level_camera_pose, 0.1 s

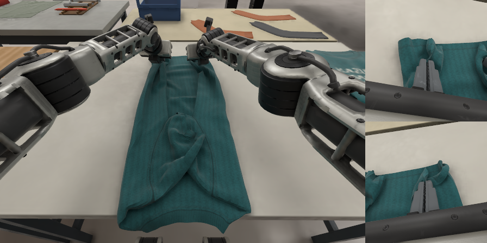R 55 327 657, -17 61 77, 98 1 21, 2. L -86 324 640, 10 71 69, 99 0 -15, 3. Base. Head 0 48. Camera 1152, 0 74 67, 100 0 0
R514582414483561577598501521002 L479581410510571569599500485003 B500500500 E500500

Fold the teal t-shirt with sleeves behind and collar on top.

R514582414484562577598500521014 L478581410509572569599501486014 E500501
